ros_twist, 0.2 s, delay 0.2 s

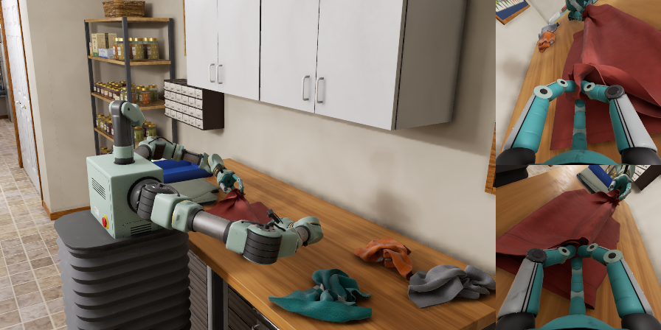R 461 -220 70, 0 93 -37, 100 3 8, 3, tips 0 -12 143, 7 2 143, -8 2 144. L 561 137 90, 0 -94 -34, -100 2 -7, 5, tips 0 8 145, 9 -6 145, -13 -4 144. Base. Camera -447 -1469 765, 53 80 -28, 84 -55 1

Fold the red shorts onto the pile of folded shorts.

right_twist: {linear: {x: 0.018, y: -0.003, z: -0.011}, angular: {x: -0.05, y: 0.02, z: 0.00}}
right_gripper: {position: 0.020}
right_thumb: {thumb_x: 0.000, thumb_y: 0.000, thumb_z: 0.000}
right_index: {index_x: 0.000, index_y: 0.000, index_z: 0.000}
right_middle: {middle_x: 0.000, middle_y: 0.000, middle_z: 0.000}
left_twist: {linear: {x: 0.023, y: 0.001, z: -0.013}, angular: {x: 0.05, y: -0.02, z: 0.00}}
left_gripper: {position: 0.024}
left_thumb: {thumb_x: 0.000, thumb_y: 0.000, thumb_z: 0.000}
left_index: {index_x: 0.000, index_y: 0.000, index_z: 0.000}
left_middle: {middle_x: 0.000, middle_y: 0.000, middle_z: 0.000}
cmd_vel: {linear: {x: 0.000, y: 0.000}, angular: {z: 0.00}}
